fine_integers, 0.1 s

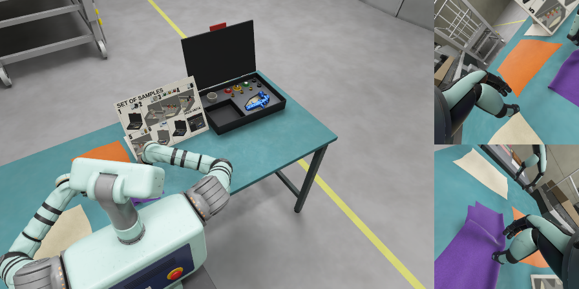R 458 -107 67, -1 1 -100, 44 90 0, 41, tips 13 13 105, 18 66 105, 3 66 105. L 488 103 119, 0 0 -100, -99 11 0, 29, tips 13 -18 104, 18 -60 105, 4 -61 105. Base. Camera -386 -8 1180, 57 -35 -75, -52 -85 0
45849,-10696,6748,-7164,-30518,-58,4109,1285,1253,10483,1772,6596,10548,341,6646,10520,48778,10311,11869,20943,-23406,45,2909,1296,-1846,10444,1777,-5963,10537,350,-6067,10530,0,0,0

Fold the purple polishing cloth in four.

46159,-11587,7096,-9273,-29937,-64,3770,1285,1553,10483,1776,6428,10547,339,6596,10513,48874,9369,11216,21021,-23338,3,2882,1234,-1790,10448,1854,-6005,10537,350,-5988,10530,-3,1,0
